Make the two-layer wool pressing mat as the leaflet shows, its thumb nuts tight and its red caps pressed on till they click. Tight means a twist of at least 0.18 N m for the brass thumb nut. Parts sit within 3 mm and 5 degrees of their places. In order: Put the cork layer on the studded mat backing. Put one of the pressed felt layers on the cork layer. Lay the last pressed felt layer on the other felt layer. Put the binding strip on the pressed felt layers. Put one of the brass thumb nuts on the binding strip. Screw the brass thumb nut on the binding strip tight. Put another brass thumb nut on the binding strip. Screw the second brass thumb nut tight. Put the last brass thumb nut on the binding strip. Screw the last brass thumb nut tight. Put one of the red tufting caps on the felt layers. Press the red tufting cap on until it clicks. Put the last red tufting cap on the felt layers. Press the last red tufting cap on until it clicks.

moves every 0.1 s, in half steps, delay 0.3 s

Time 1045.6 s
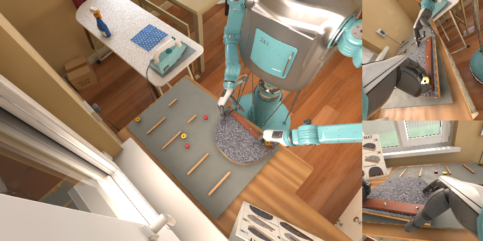C561 R536746386538569438414502449067t515488623i516596626m506544575e545724501 L571743348500600500592500461017t517469624i524436625m506437624e657665330

hold
hold
Ri495497500
hold
hold
Ri496497500 Lt497470487
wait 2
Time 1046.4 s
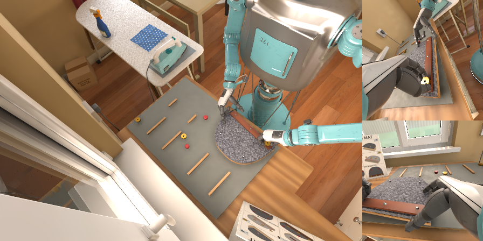C561 R536746386538569438414502449067t515488623i515597626m506544575e545724501 L571743348500600500592500461017t516469624i524436625m506437625e657665330

Ri496498500
hold
hold
hold
hold
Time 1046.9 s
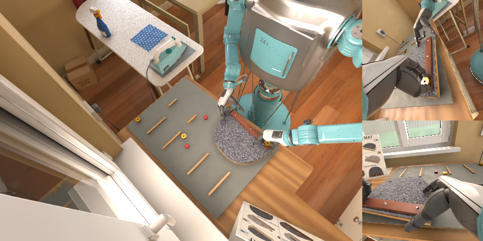C561 R536746386538569438414502449067t515488623i515597626m506544575e545724501 L571743348500600500592500461018t514468623i524436625m506436625e657665330

Ri497498500
Ri497499499 L500498500500502500500
L500500500500508500500t501470487
L500500500499516498500
L500500500501520497500
Ri496497500 L499500498502520499500
Ri496497501
